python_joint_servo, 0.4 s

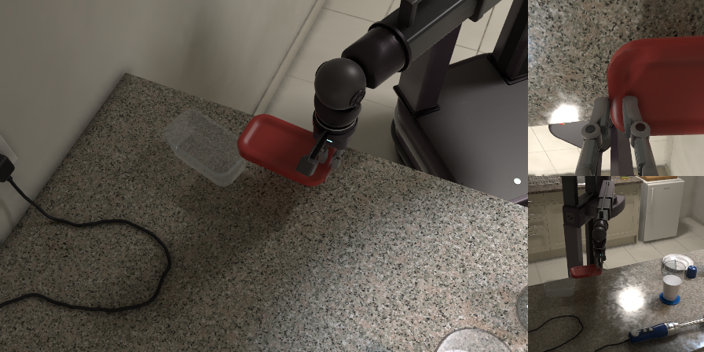R joints 70 159 147 -1 -88 -21, 325 -744 106, 0 -4 -100, -75 -67 2, 11. Torso joints 682. Camera 821 -1006 983, -50 14 -86, 35 93 -5
arm.servo_j([1.214, 0.159, 0.147, -0.011, -1.534, -0.371])
arm.gripper.move(0.011)
torso.move(0.682)

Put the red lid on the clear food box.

arm.servo_j([1.301, 0.183, 0.171, -0.048, -1.437, -0.317])
arm.gripper.move(0.007)
